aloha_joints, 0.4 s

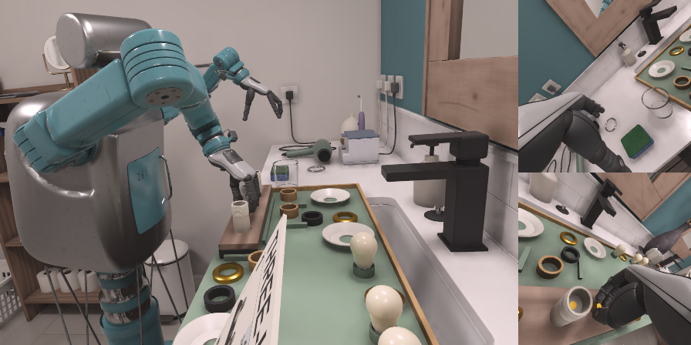R joints 125 20 -114 127 78 -95 145, 424 -119 78, 0 0 -100, 76 -65 0, 12, tips 15 33 124, 24 60 125, 6 60 125. L joints 124 81 -82 129 -95 87 -132, 428 333 226, 0 0 -100, -100 0 0, 96, tips 15 12 123, 21 -106 124, 4 -106 125. Torso joints 253. Base. Camera 567 -836 368, -14 95 -28, 99 11 -9
[2.159, 1.421, -1.433, 2.253, -1.655, 1.522, -2.309, 1.00, 0.015, 0.012, 0.123, 0.021, -0.106, 0.124, 0.004, -0.106, 0.125, 2.173, 0.346, -1.985, 2.225, 1.365, -1.649, 2.529, 0.13, 0.015, 0.033, 0.124, 0.024, 0.060, 0.125, 0.006, 0.060, 0.125, 0.253, 0.000, 0.000, 0.000]

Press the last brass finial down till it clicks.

[2.159, 1.421, -1.433, 2.253, -1.655, 1.522, -2.309, 1.00, 0.015, 0.012, 0.123, 0.021, -0.106, 0.124, 0.004, -0.106, 0.125, 2.172, 0.346, -1.986, 2.225, 1.364, -1.649, 2.530, 0.00, 0.015, 0.038, 0.124, 0.024, 0.053, 0.126, 0.006, 0.053, 0.126, 0.253, 0.000, 0.000, 0.000]
